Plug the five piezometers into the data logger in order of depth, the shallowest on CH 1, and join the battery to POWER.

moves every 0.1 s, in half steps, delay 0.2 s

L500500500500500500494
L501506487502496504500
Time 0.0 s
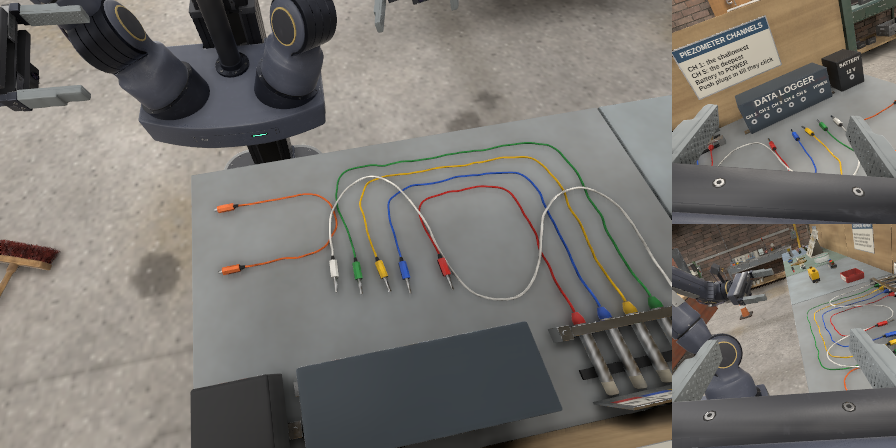C566 R414576344598507518516522404110e350535403 L529589379488507401409539513110e476536447

L501514465505490507484
L500524442508484510500
L501532424512478513490
L501538413513474516500
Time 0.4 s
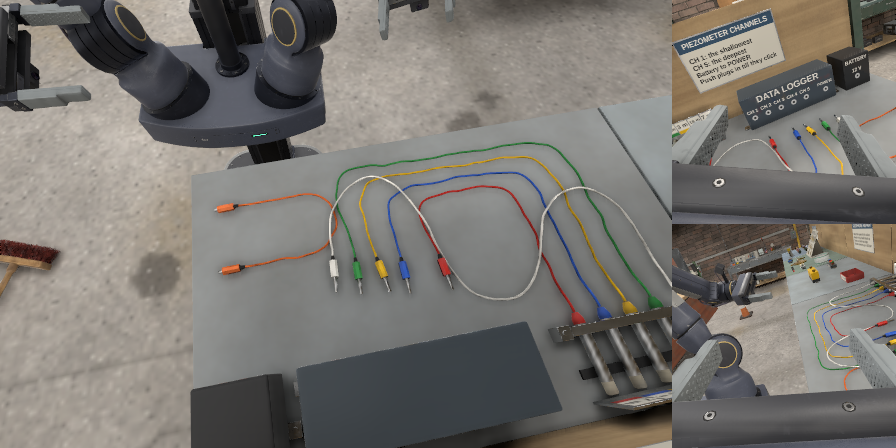C566 R414576344598507518516522404110e350535403 L529592371495510401407535508094e475536446

L502542410514472518490
L502542410513472516500
L501540411515472516490
L499538418515474516500e544488459
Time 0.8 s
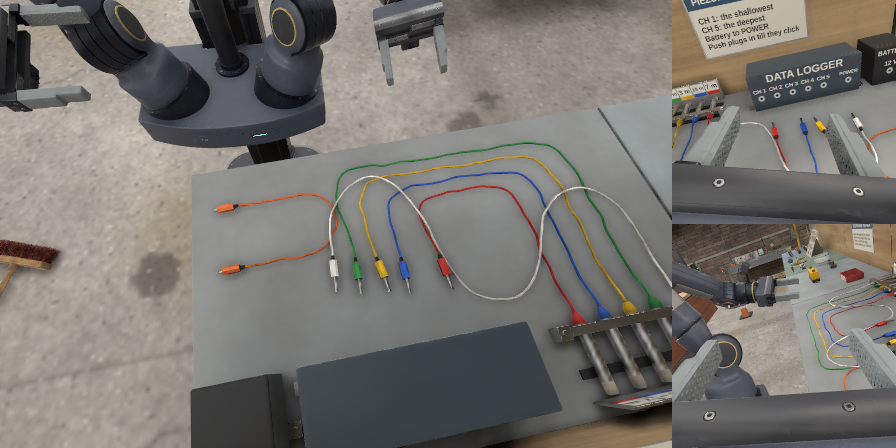C566 R414576344598507518516522404110e350535403 L530601351513520403403523492074e479535445

L500536425513476516500e539484437
L501534433510480513489e536488434
L498524453506486510500e529494454
L498512475504492505500
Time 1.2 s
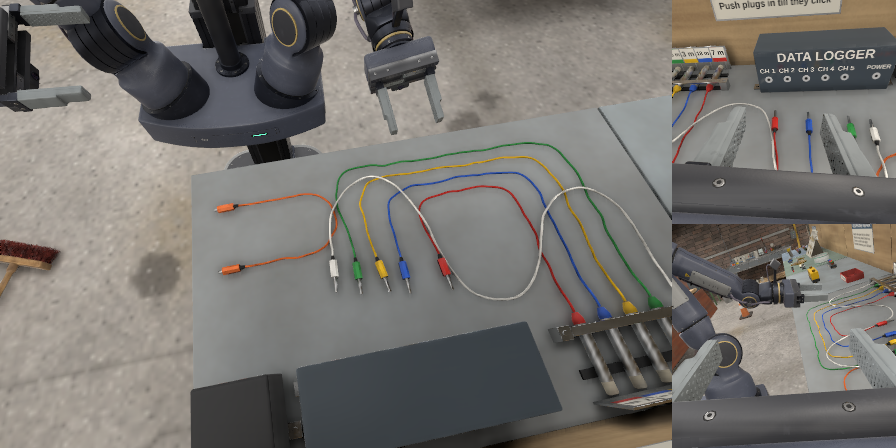C566 R414576344598507518516522404110e350535403 L530609334526532409404513477053e488532433

L500506483503494503500
L500506485503494503500
L500506483502494504500
L500508483502496504500e508498477
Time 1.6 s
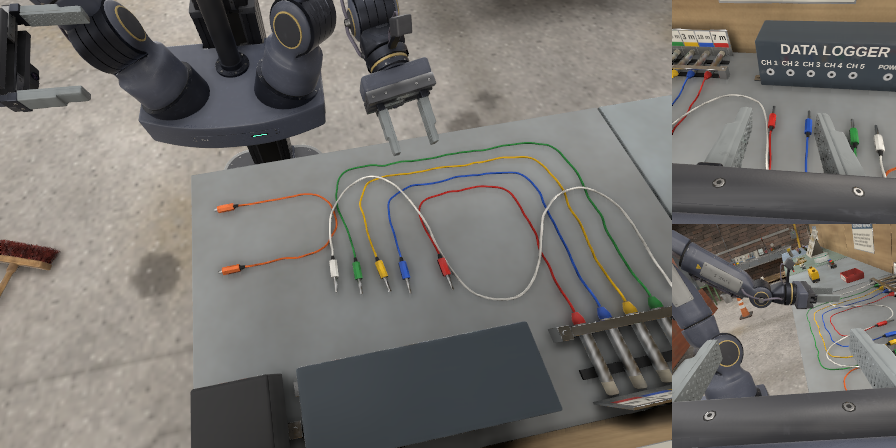C566 R414576344598507518516522404110e350535403 L530611329530536412405511472053e492532429

L500508485503496503500e503496475
L500504485502494504500e494496474
L500500485501494502500e478494466
L500506483503494503490e463492452
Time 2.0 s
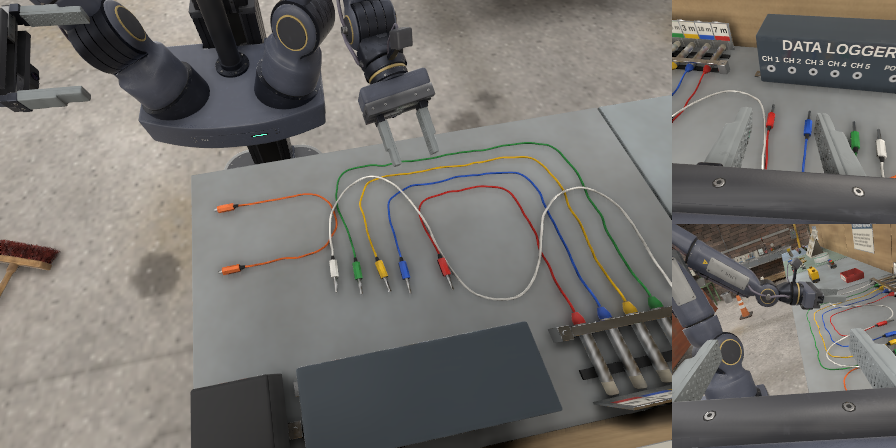C566 R414576344598507518516522404110e350535403 L530613325533538414406508468053e492531424

L499512477504494505500e458494439
L499516470505492507500e452498431
L500516468505490507500e450502430
L498518468505490507500e452506435
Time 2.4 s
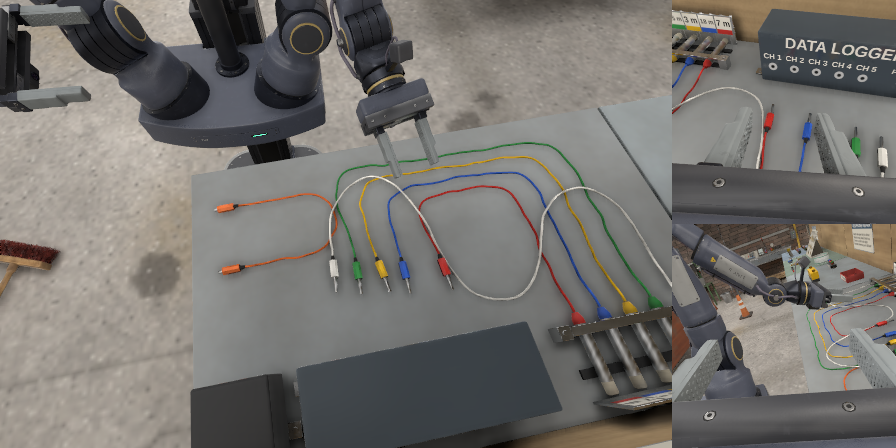C566 R414576344598507518516522404110e350535403 L530616319537542417408506462043e483530411

L498518468505490507491e453510437
L499520455508488510500e442518426
L499528438512482513496e433530410
L497530441511482511500e446532420
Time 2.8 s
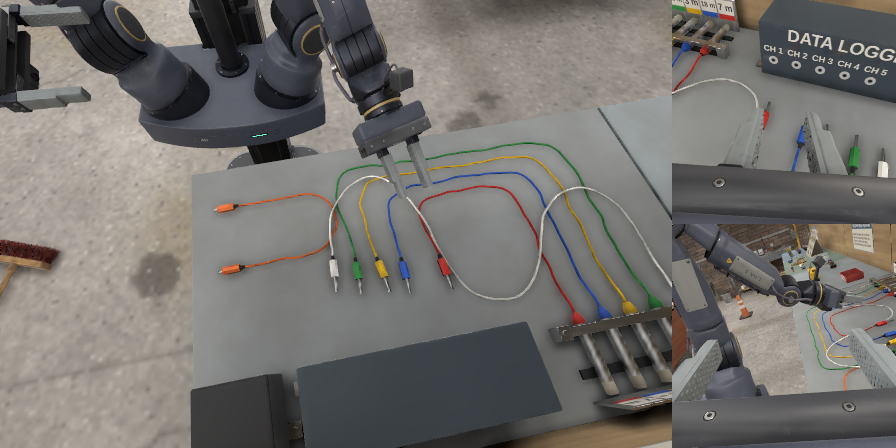C566 R414576344598507518516522404110e350535403 L530620311540548422411503455034e471533396

L498522458506486509500e467526446
L500510478502492506500e485514474
Le494504491
hold
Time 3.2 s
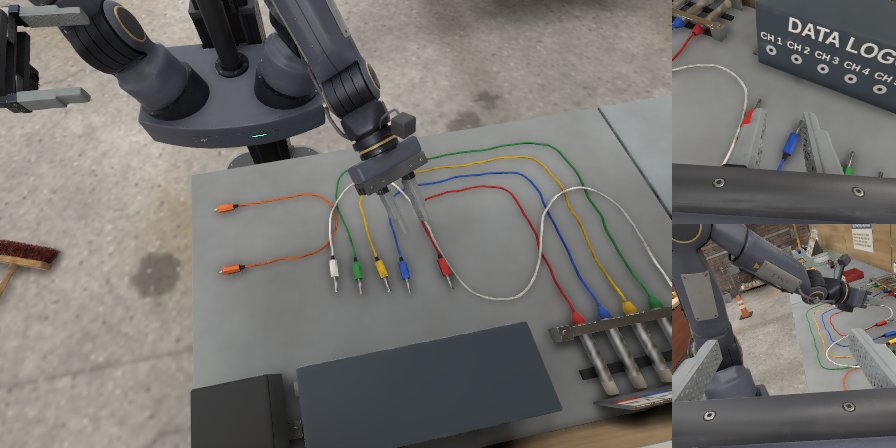C566 R414576344598507518516522404110e350535403 L529625301545555430416500446030e463539383

hold
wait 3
L502498504
L502496504
hold
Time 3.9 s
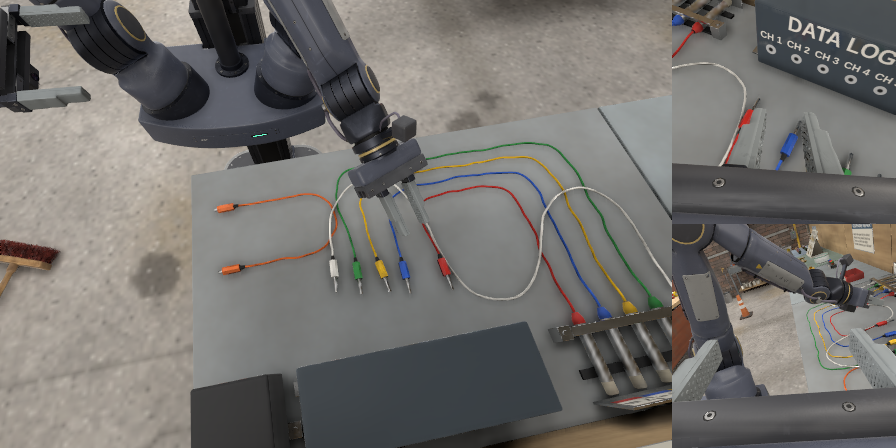C566 R414576344598507518516522404110e350535403 L529625301545555430416500446030e463538383

hold
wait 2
L499498503501500502500
L496496506502502504500
L492494507503502503500
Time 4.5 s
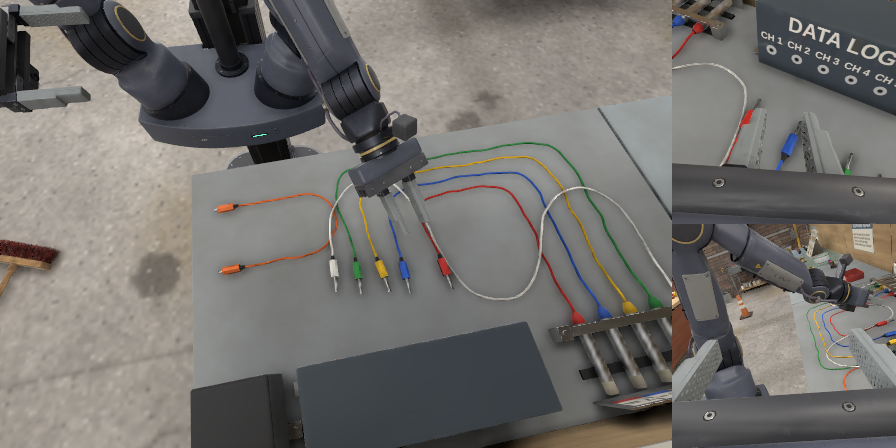C566 R414576344598507518516522404110e350535403 L529625301545555430416500446030e464538383

L491492510503504503500
L489490511504506505500
L488490513505506507500
L487488516506506509500
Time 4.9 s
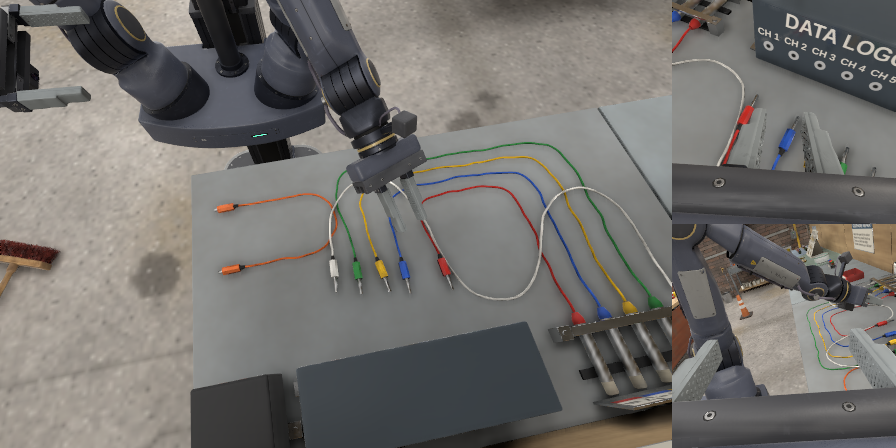C566 R414576344598507518516522404110e350535403 L527623303541558430414498449030e468535389

L489488520506506509500
L489490522507508508500
L490492523507508508500
L491492525507508508500e561494555
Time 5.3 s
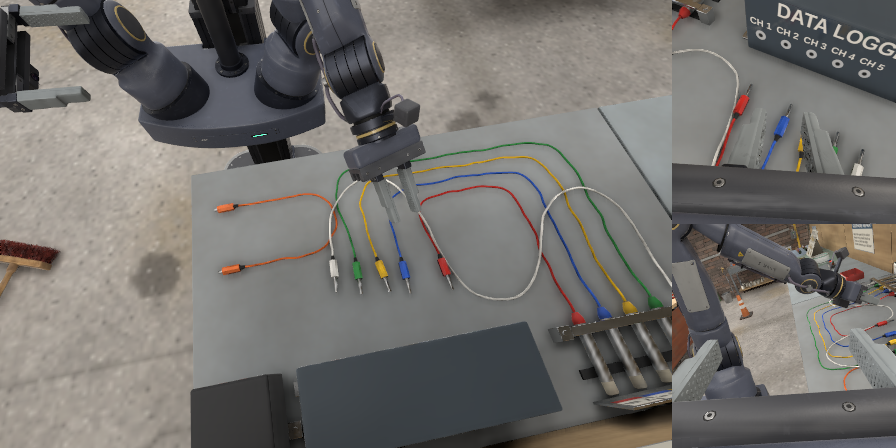C566 R414576344598507518516522404110e350535402 L525621306535563431412496452030e478532400

L492494527509510505500e573498557
L498496527508510503500e582506557
L502498525508508503500e586512552
L503504524508508503500e593522549
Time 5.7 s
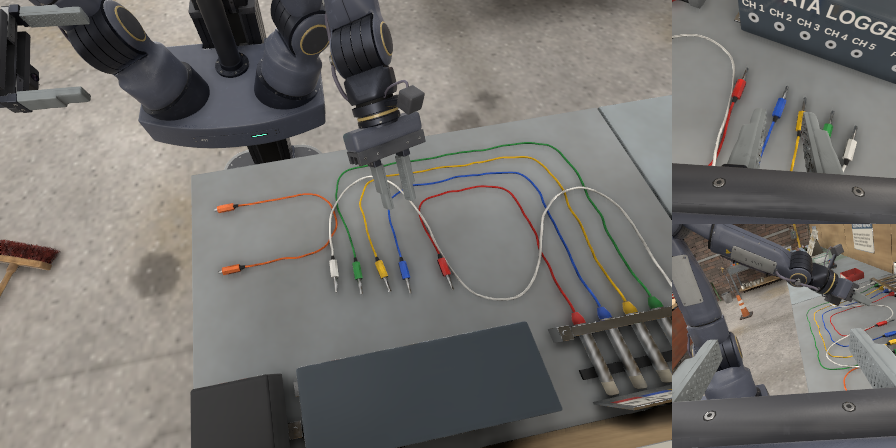C566 R414576344598507518516522404110e350535402 L523620311527569433409494458030e493531412

L506506521506510500500
L508512519506510500500e599540535
L510516513506508498500e597546525
L510518509503508497500e597556517
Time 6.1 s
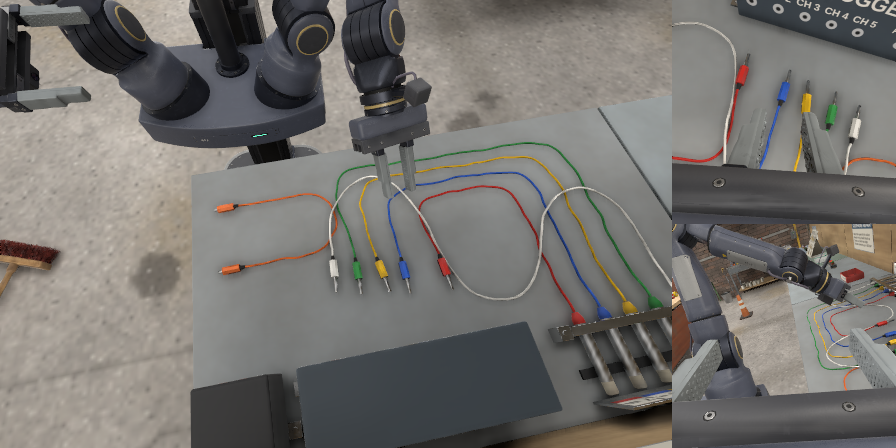C566 R414576344598507518516522404110e350535403 L524621316521573435406496465030e514538421

L512520502500506496500e594562507
L511524495500506496500e587568497
L506526489500506494500e586578489
R499498503 L505526485498504494500e578580479
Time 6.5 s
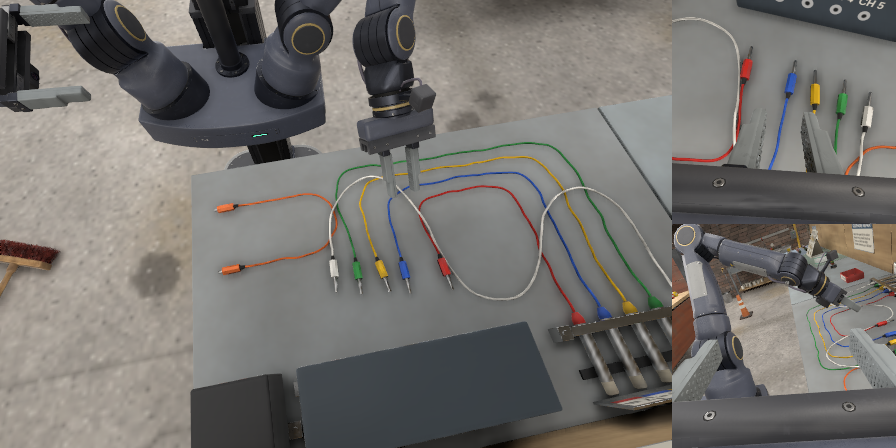C566 R414576344598507518516522404110e350535402 L527627316519574435404499470030e536552423

L501526480496502495500e569582474
L497526477493500494500e560584467
L492526475491500495500e554586463
L489524474492500497500e543580461
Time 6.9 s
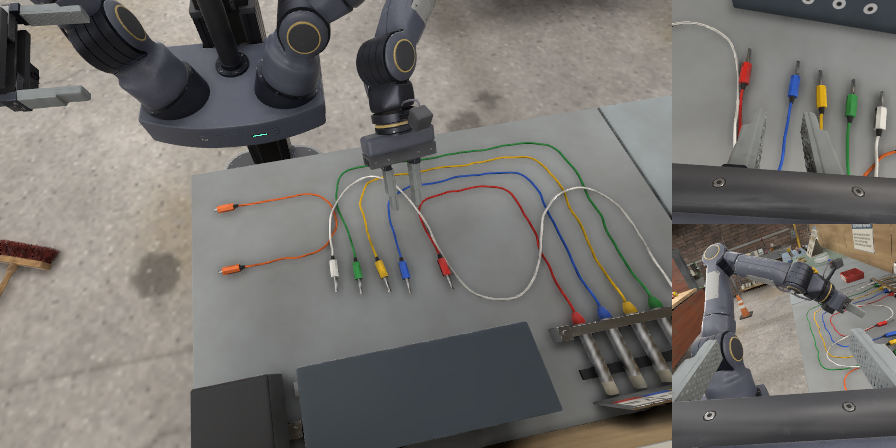C566 R414576344598507518516522404110e350535403 L527632313521572433404502472030e551570417

L487522473492500497500e535578458
L483522474490498497500e528578456
L480518478490498497500e520574459
L478516479491498499500e515570462
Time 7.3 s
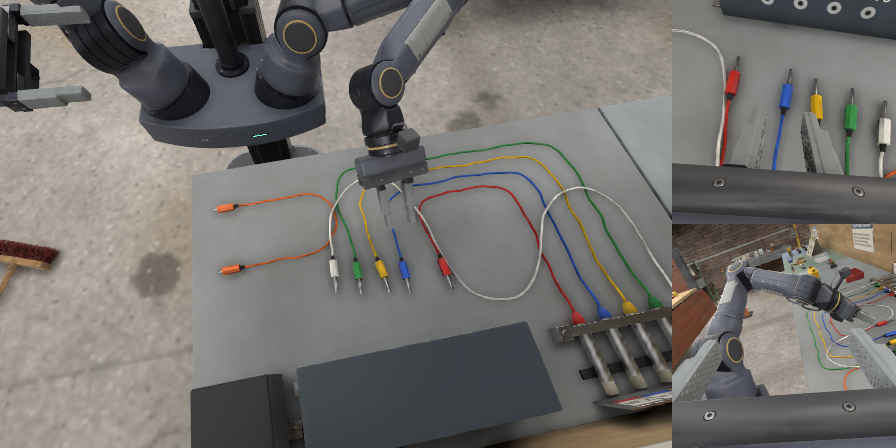C566 R414576344598507518516522404110e350535403 L525638306523566428404503472030e559588408

L479514480493498499500e508560460
L481512484493498499500e503552464
L482510488494498500500e502546473
L483508490494498502500e499534477
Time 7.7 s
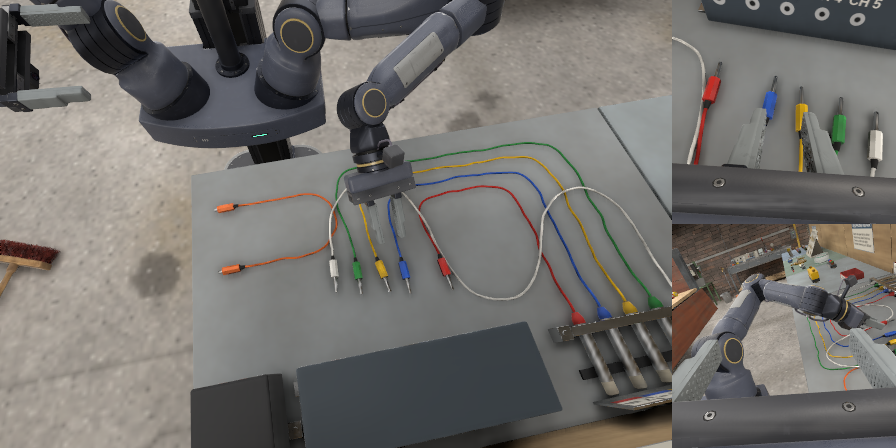C566 R414576344598507518516522404110e350535403 L521642301525562425405502470030e561601400

L485506491496498500500e501528480
L490502496496498500500e498520486
L493502499e499514492
Le498504496
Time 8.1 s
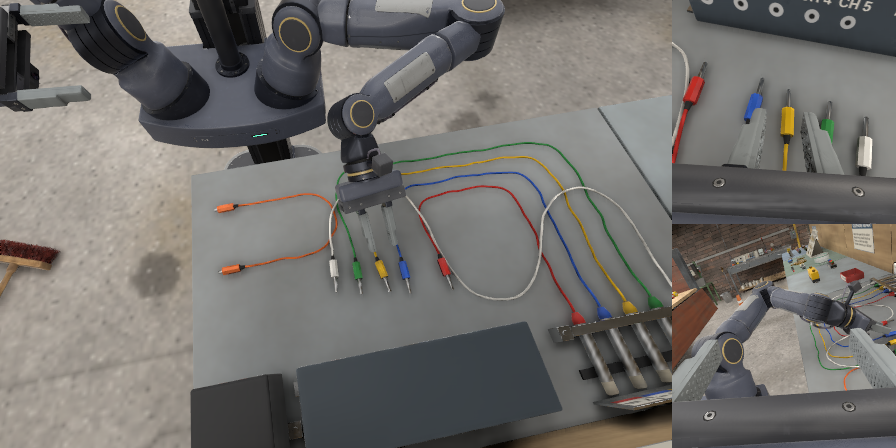C566 R414576344598507518516522404110e350535403 L517644299525559423405500469030e561608395

L498498501
hold
hold
hold
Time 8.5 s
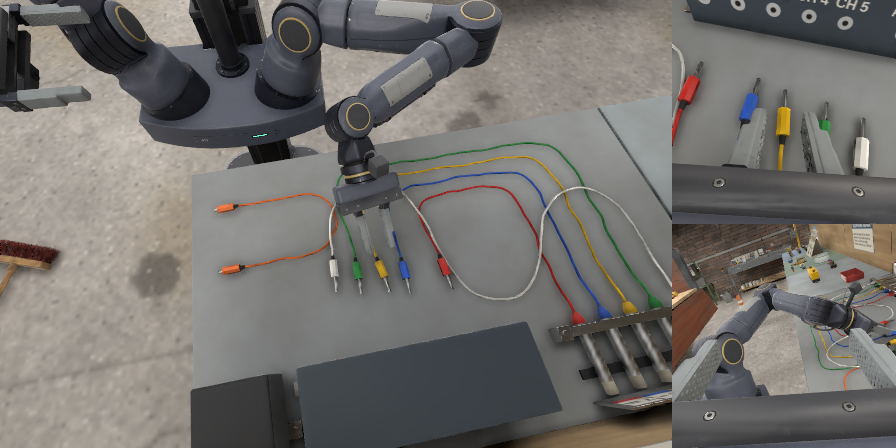C566 R414576344598507518516522404110e350535403 L517644299525559423405500468030e561608395

hold
hold
L496498502
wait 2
L503514490500500500495
L507530480
L508542473
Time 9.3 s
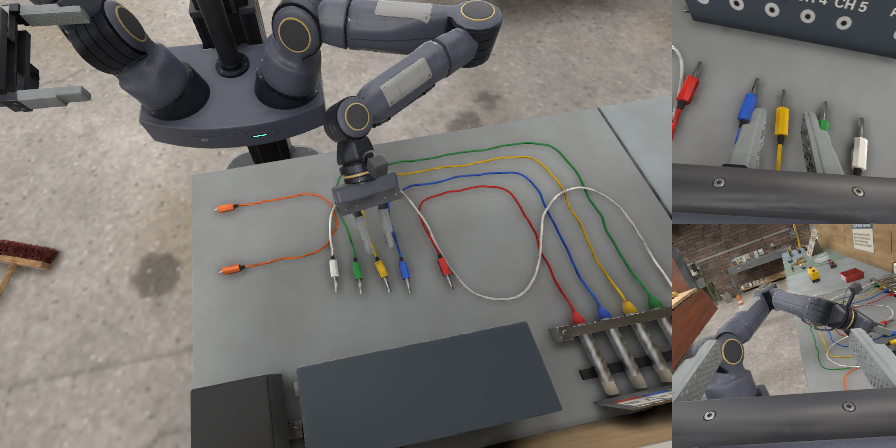C566 R414576344598507518516522404110e350535403 L517644298526559423405500468030e561609394

Re500498500 L508546473e496540484
L506540483
L501528493
L500514500
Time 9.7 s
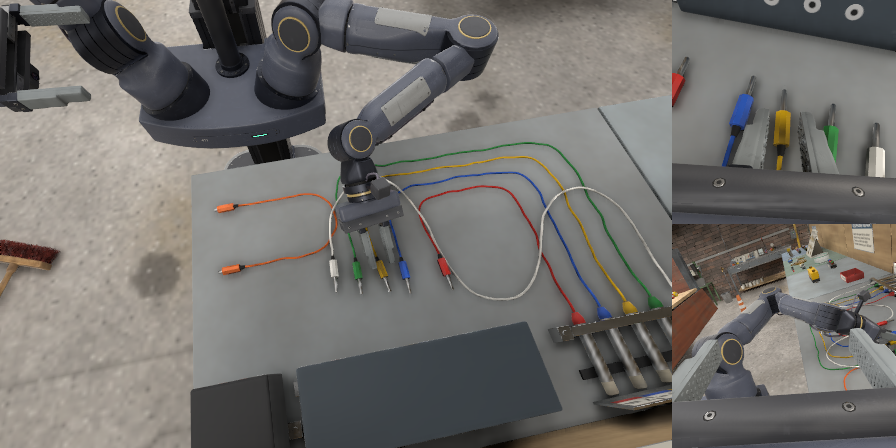C566 R414576344598507518516522404110e350535403 L519654292526559423405500468025e560617391

hold
hold
L499498503500500500475
hold
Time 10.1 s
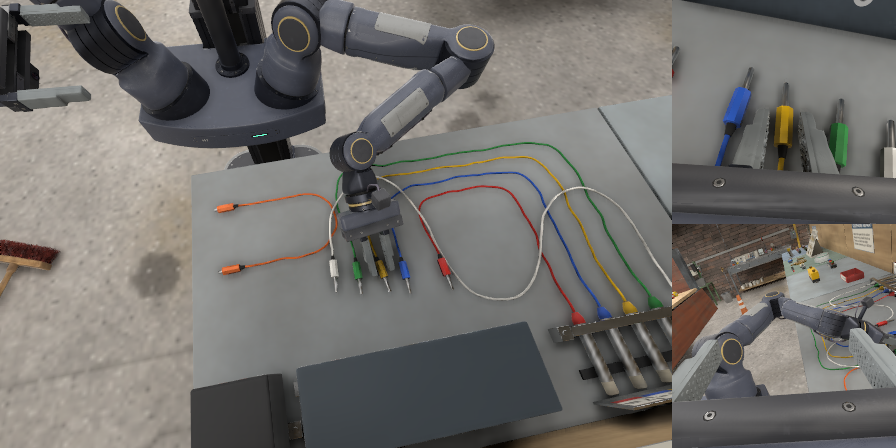C566 R414576344598507518516522404110e350535403 L519657292525559423405500469025e560618391

hold
hold
hold
hold
hold
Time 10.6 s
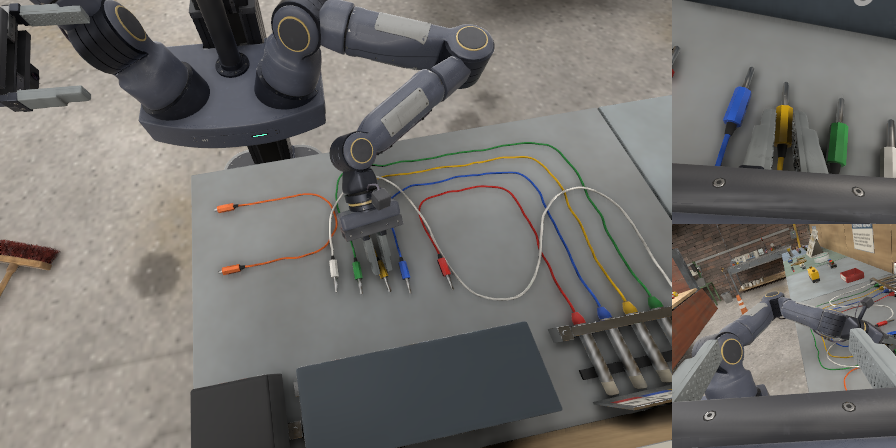C566 R414576344598507518516522404110e350535403 L519657292525559423405500468014e560618391

hold
L498474505
L497450510
L501428513e502454510
L513420510500502500500e501450519
L544444491500504500500e507466534
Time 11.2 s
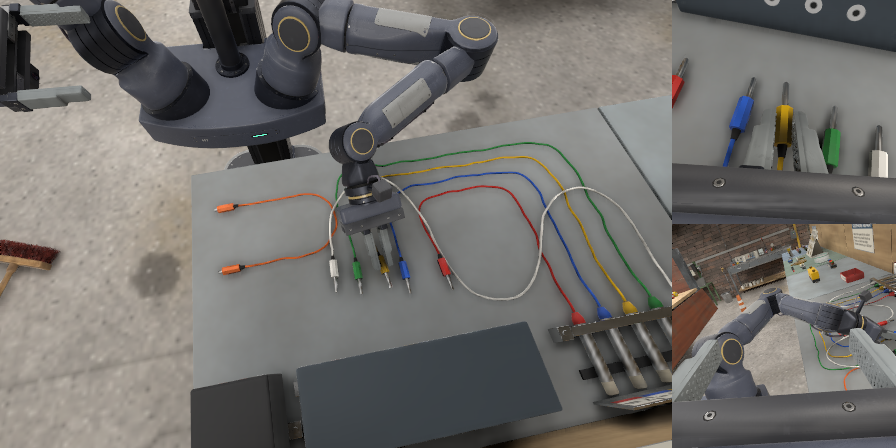C566 R414576344598507518516522404110e350535403 L519645293525559423405500469014e561611392

L575478472500506500500e510490541
L591494463500508500500
L593500462498510501500
L590500461497510499500
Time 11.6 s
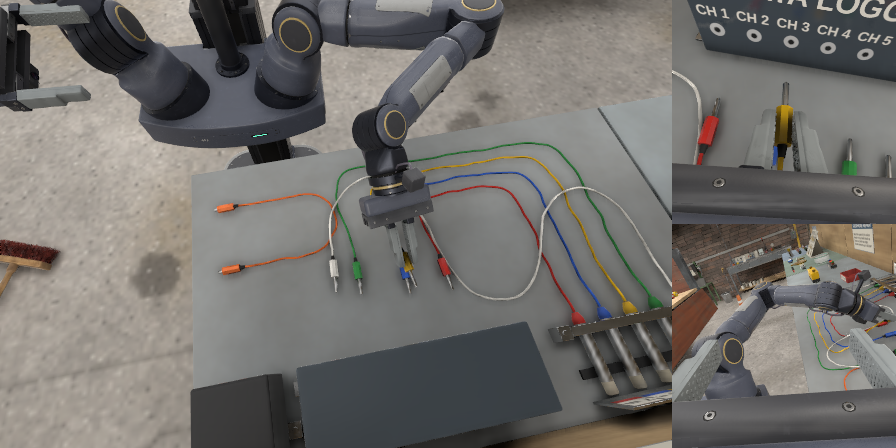C566 R414576344598507518516522404110e350535403 L533640288522560423404500473014e562607400

L589502464499508498500e502508504
L581510465500506500500
L567518468500506500500
L539526480
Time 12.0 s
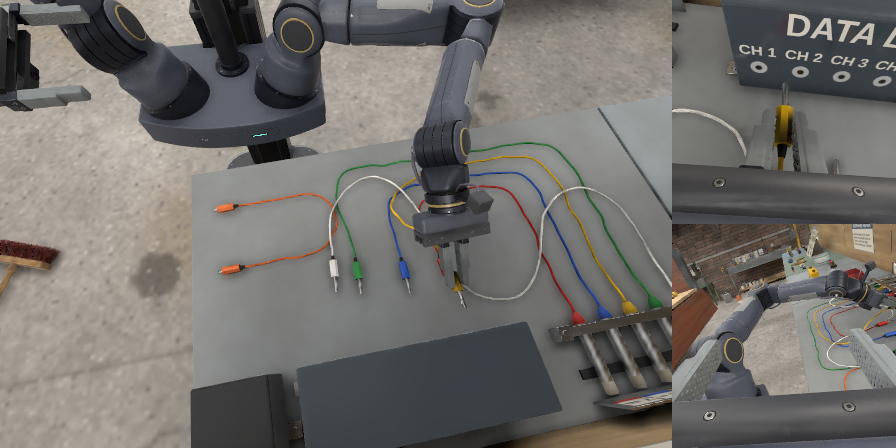C566 R414576344598507518516522404110e350535403 L553642280517559421402500479014e562608402

L515530490499502498500
L501520497
hold
hold
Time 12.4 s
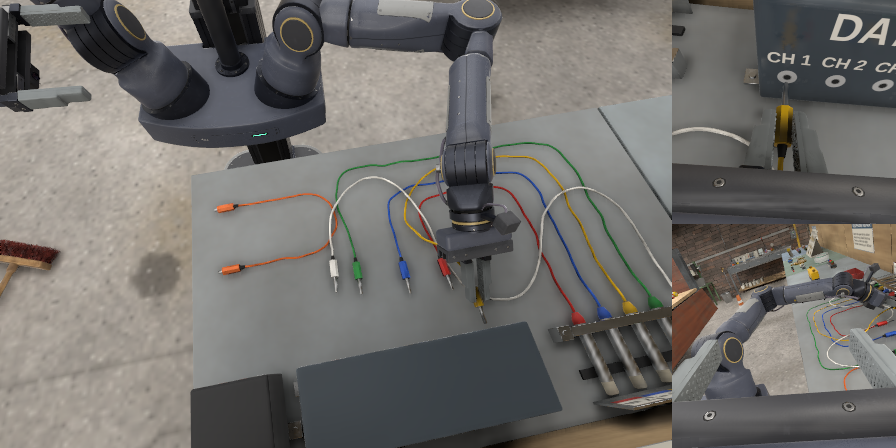C566 R414576344598507518516522404110e350535403 L559648276515559421402500481014e562611400

hold
L500496496
L500496489
L500498483
L501498482
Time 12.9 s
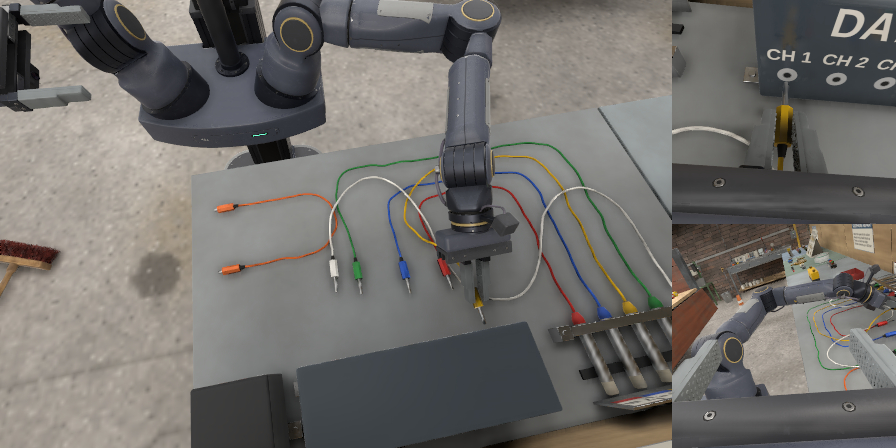C566 R414576344598507518516522404110e350535403 L559647275515559421402500481014e562611399

L504496477
L505494470
L504494468e491508467
L504492468e491512467
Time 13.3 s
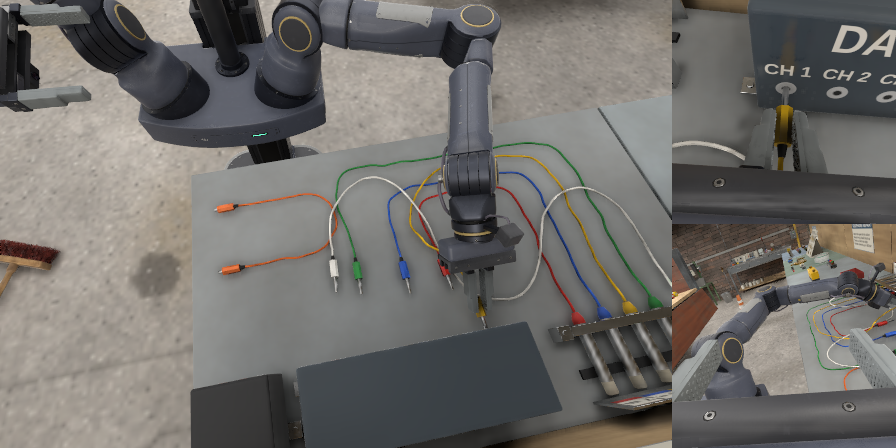C566 R414576344598507518516522404110e350535403 L560647270515559421402500481014e561611394

L506488467
L505486470
L504484477
L503486481
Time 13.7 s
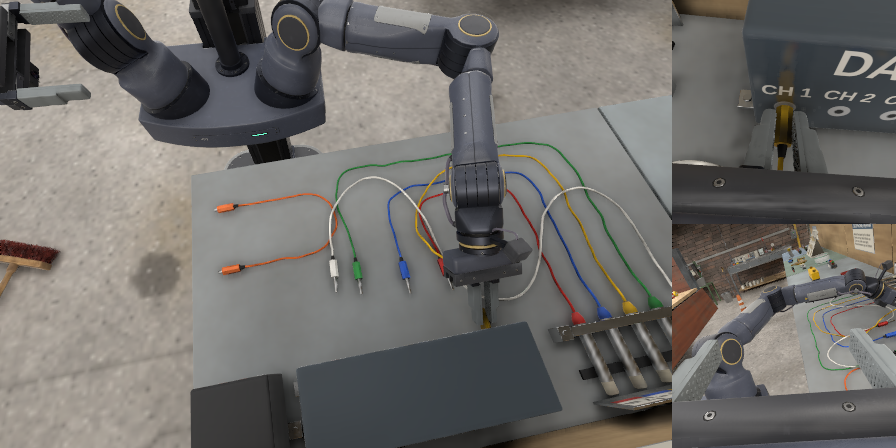C566 R414576345598507518516522404110e350535402 L560647266515561422402500481014e560612389

L501490491
L499496503
L497496503
L497496503496500500500
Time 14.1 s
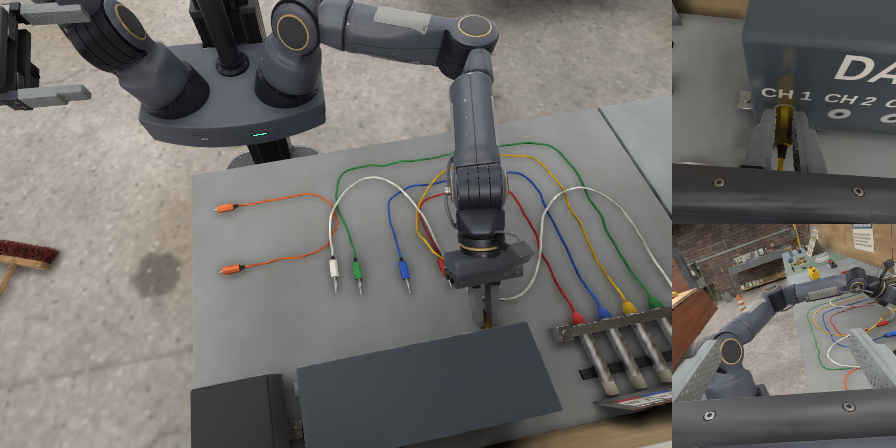C566 R414576344598507518516522404110e350535402 L560647266515561422402500481014e560612390

hold
hold
hold
L496496502498500501516
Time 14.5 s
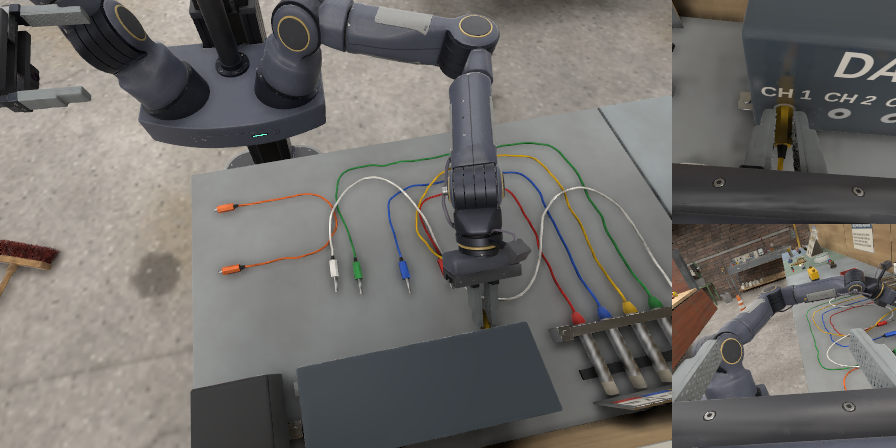C566 R414576344598507518516522404110e350535403 L560648266516559421402500481014e560612391

hold
hold
hold
hold
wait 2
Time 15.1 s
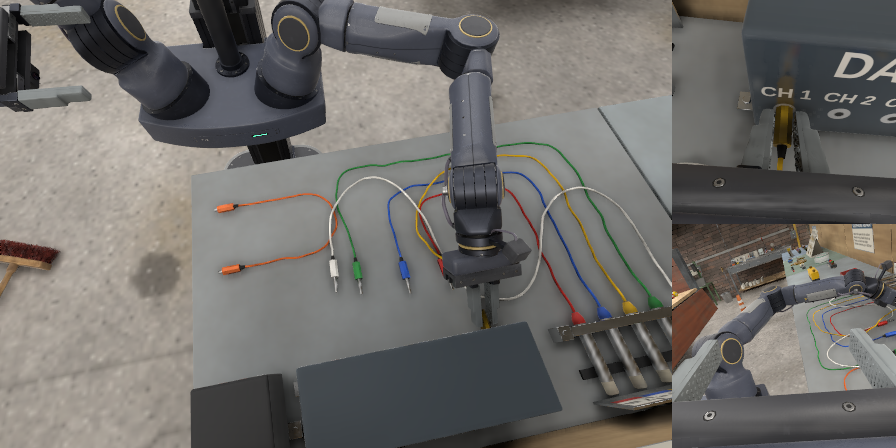C566 R414576344598507518516522404110e350535403 L560647267515559421402500481030e560612391

hold
L497480514
L491462532
L481464555499496498500
